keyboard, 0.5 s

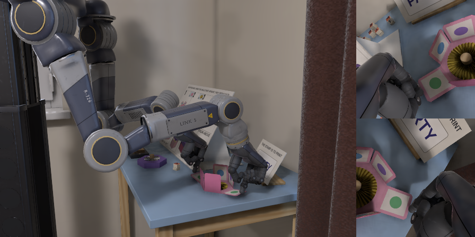R 165 342 789, -20 97 -12, 87 23 44, 0, tips 21 44 80, 17 52 126, 6 43 74, -10 40 66, -22 39 60. L 46 341 951, -8 100 -3, -84 -9 -54, 0, tips 21 -44 81, 17 -47 124, 6 -44 75, -10 -40 66, -22 -39 60. Base. Camera 369, 0 18 98, 100 2 0

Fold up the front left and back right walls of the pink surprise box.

R> a7 r20 w10 index 0 -1 -1 L> d7 r20 s10 index 0 -2 1
